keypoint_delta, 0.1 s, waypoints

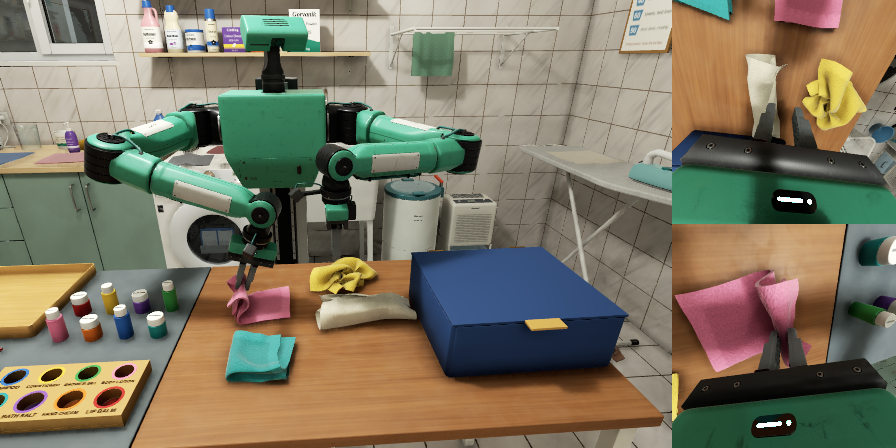R -234 520 850, -32 95 -1, -93 -32 -18, 12. L -1 417 843, 0 100 2, -7 -2 100, 24. Base. Camera 1391, 0 39 92, 100 0 0

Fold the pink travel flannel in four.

R527508504478493499488492500 L499500501 B500499500
